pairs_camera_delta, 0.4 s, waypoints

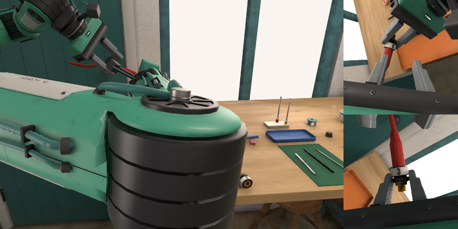R -92 -112 741, -19 -25 95, 34 -93 -17, 28. L -163 -144 673, 57 52 63, -37 85 -37, 44. Camera 1208, -1 -93 -36

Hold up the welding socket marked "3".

R: position x=-29 y=-11 z=-5 rotation rx=+7.0 ry=-4.7 rz=-2.0 grip=-28 | L: position x=-14 y=-11 z=+30 rotation rx=+10.1 ry=-5.5 rz=+3.5
